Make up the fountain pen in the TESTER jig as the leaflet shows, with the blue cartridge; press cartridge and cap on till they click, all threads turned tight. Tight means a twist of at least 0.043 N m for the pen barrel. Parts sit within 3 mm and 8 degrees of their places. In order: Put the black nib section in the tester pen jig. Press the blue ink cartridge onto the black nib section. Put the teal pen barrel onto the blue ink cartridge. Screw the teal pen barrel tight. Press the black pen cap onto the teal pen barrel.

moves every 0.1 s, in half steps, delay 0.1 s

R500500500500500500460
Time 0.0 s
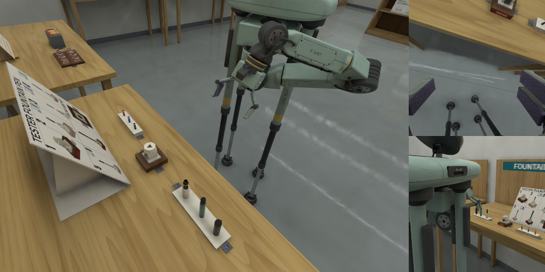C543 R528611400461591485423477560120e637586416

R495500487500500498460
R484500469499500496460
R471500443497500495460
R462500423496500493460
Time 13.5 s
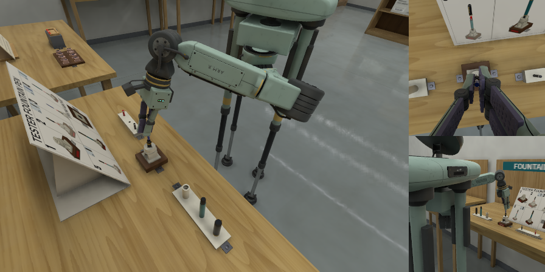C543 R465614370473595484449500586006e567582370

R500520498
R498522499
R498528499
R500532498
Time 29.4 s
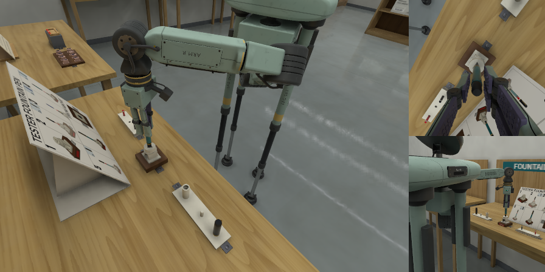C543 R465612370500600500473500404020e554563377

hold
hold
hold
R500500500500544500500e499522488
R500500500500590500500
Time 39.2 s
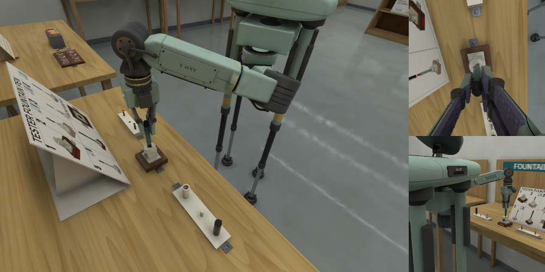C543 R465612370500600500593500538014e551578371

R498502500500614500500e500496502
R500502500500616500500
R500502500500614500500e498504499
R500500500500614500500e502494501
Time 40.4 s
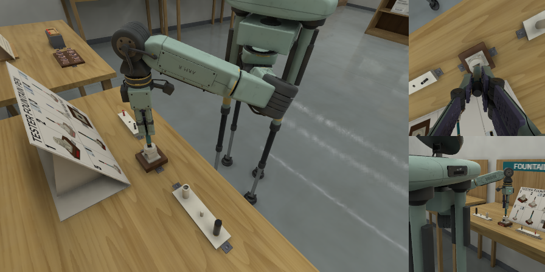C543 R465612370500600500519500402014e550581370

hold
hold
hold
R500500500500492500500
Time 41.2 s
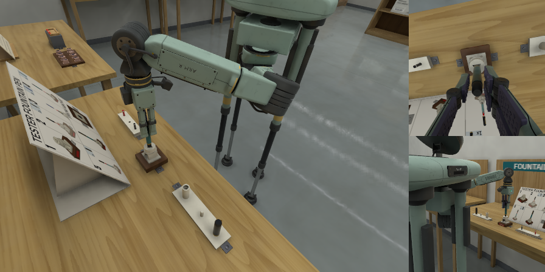C543 R465612370500600500556500417023e551579370

R500500498500386500500
R500500498500386500500
R500500500500386500500
R500498500500386500500
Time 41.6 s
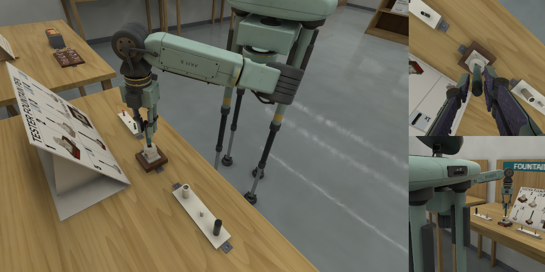C543 R465612370500600500599500485023e552572373

R500500500500386500500e503488505
R500500500500386500500
R500502500500388500500e502500500
R502500500500384500500e502502500
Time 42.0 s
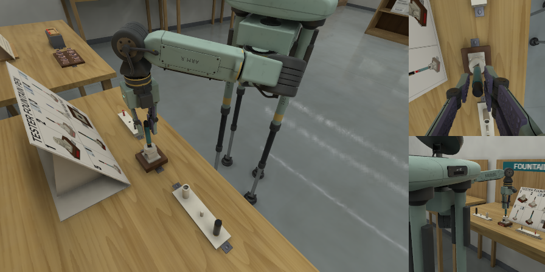C543 R465612370500600500579500562023e553568374

R500500500500384500500e504500501
R500500498500386500500e500500500
R500498500500386500500
R502500500500388500500e501504498
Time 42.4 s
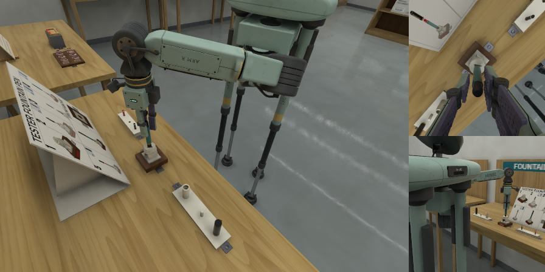C543 R465612370500600500508500600023e553568374

R502500500500386500500e500500500
R500502500500388500500e499510496
R500500500500386500500e500500500
R499500502500384500500e500502498
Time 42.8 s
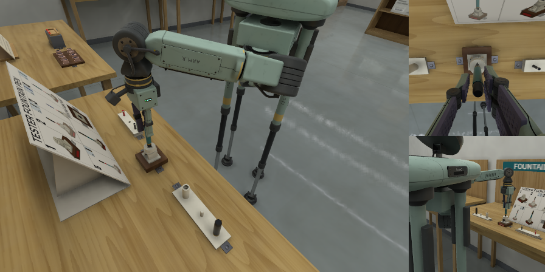C543 R465612370500600500433500574023e554568374

R500500500500384500500e500498500
R500500500500386500500e498504499
R502500500500386500500e498500500
R500500500500386500500e499496502
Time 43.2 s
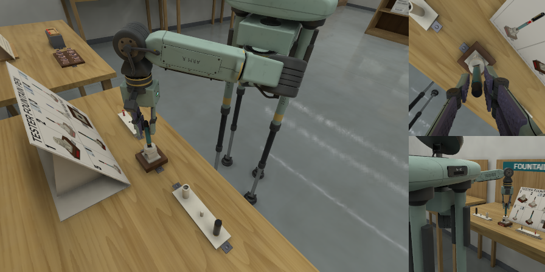C543 R465612370500600500400500502023e554569374

R500500500500386500500e498500500
R500500500500386500500
R500500500500384500500e502480510
R500498500500390500500
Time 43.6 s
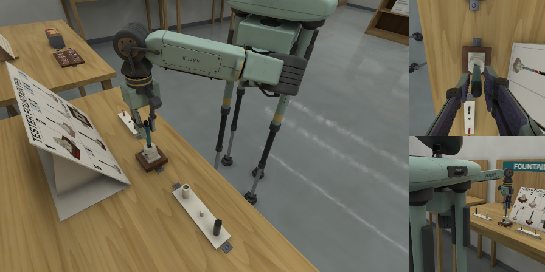C543 R465612370500600499431500428023e554568375

R499500502502416500500e499492504
R500500500500448500500e499510494
R500500500500478500500
R500500500
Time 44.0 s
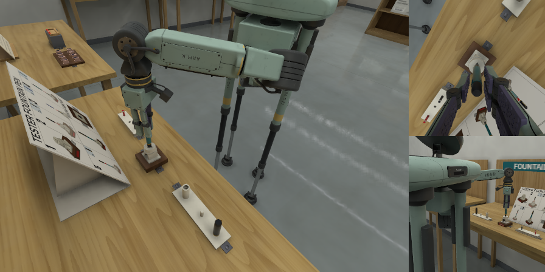C543 R465612370500600500476500403023e554566376

hold
R500500500500500500489
R500500500
hold
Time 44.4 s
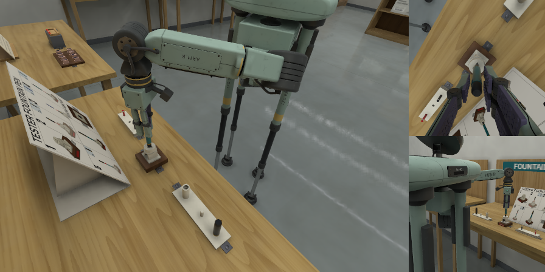C543 R465612370500600500477500403019e554566375

hold
hold
hold
R500500500500546500500
R500500500500592500500
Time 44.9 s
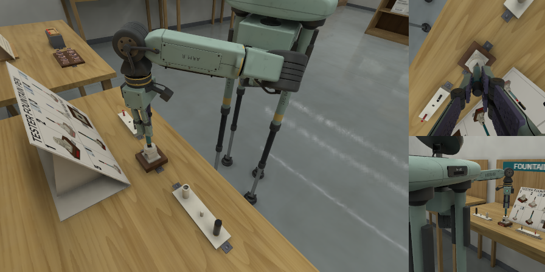C543 R465612370500600500475500403014e554566375

R500500500500616500500e494538483
R500500500500616500500
R500502500500616500500
R500502500500614500500
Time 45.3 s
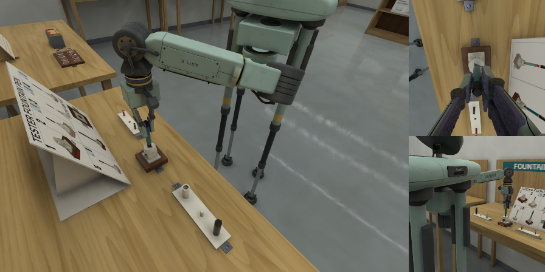C543 R465612370500600500413500451014e553573373

R500502500500618500500
R500500498500618500500e495514495
R500500498500616500500e498504499
R500500500500618500500
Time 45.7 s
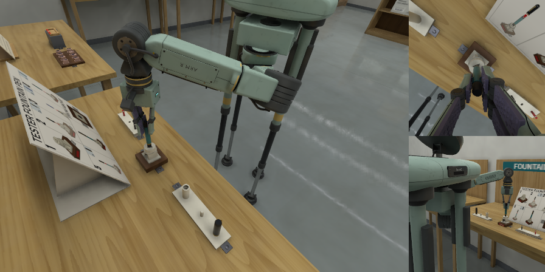C543 R465612370500600500405500532014e552577371

R500500500500618500500e500498500
R500502500500616500500
R500500500500616500500e500500500
R500502500500616500500e500494502
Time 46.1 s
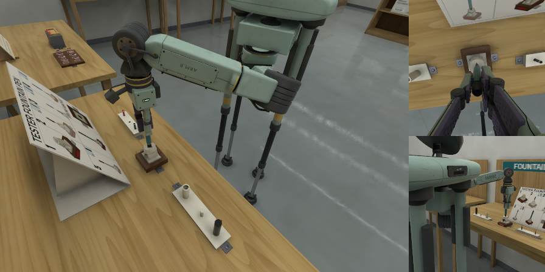C543 R465612370500600500460500591014e551578371

R500500498500616500500
R500500500500612500500e498500500
R498502500500586500497e503490503
R500500500500552500500
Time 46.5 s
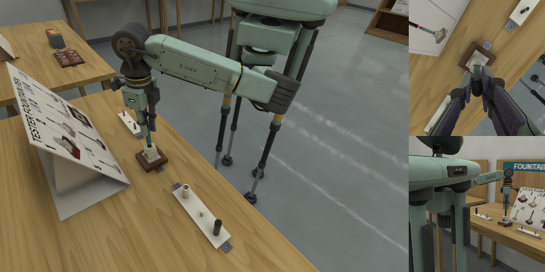C543 R465612370500600500538500593014e551578371

R500500500500522500500
R500500500500508500500
hold
hold
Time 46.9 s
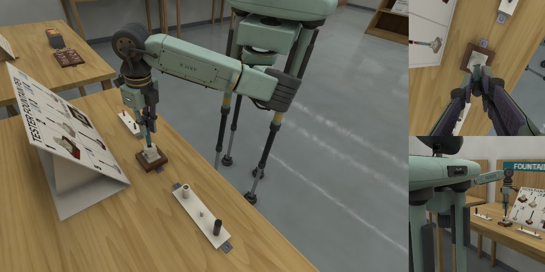C543 R465612370500600500552500586014e551577371

hold
hold
R500500500500546500500
R500500500500584500500
R500500500500570500500
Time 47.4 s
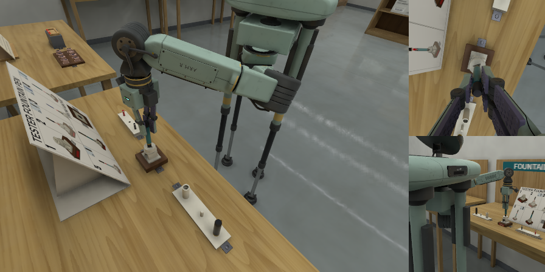C543 R465612370500600500568500573014e551577371

hold
R500500500500506500500
hold
hold
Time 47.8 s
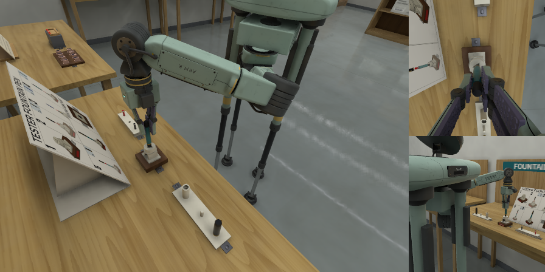C543 R465612370500600500582500557014e551579370

R500500500500546500500e506482507
R500500500500584500500
R500500498500568500500
hold
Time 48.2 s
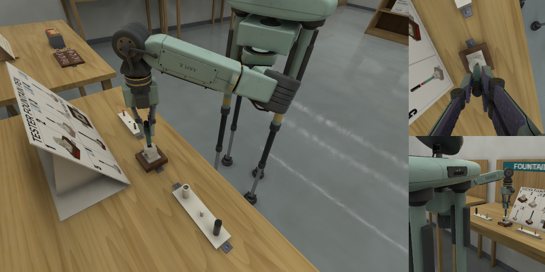C543 R465612370500600500597500525014e551578371

R500500500
hold
R500500500500500500516
hold
